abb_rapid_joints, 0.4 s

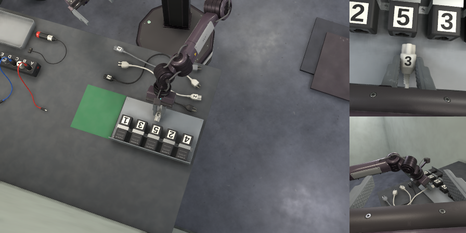R joints -29 49 38 135 -43 23 -114, 430 -193 1151, 57 82 -7, 82 -58 -5, 110. L joints 45 4 -33 57 -33 -60 -128, 706 45 858, 50 -9 -86, -18 -98 0, 23. Torso joints 744. Camera 1061 205 2158, -26 -7 -96, -13 99 -3
T_ROB_R: MoveAbsJ [-28.7,48.5,37.6,135.4,-43.0,23.1,-114.2], vmax, fine, tool0;
T_ROB_R: g_MoveTo 110.0;
T_ROB_L: MoveAbsJ [44.9,4.0,-32.6,56.7,-33.1,-60.2,-127.6], vmax, fine, tool0;
T_ROB_L: g_MoveTo 23.2;
Set_torso [744.1];

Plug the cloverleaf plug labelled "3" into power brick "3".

T_ROB_R: MoveAbsJ [-28.4,48.7,37.4,135.3,-42.9,22.9,-114.1], vmax, fine, tool0;
T_ROB_L: MoveAbsJ [47.8,-1.2,-37.3,51.5,-29.5,-60.2,-126.4], vmax, fine, tool0;
T_ROB_L: g_MoveTo 0.0;
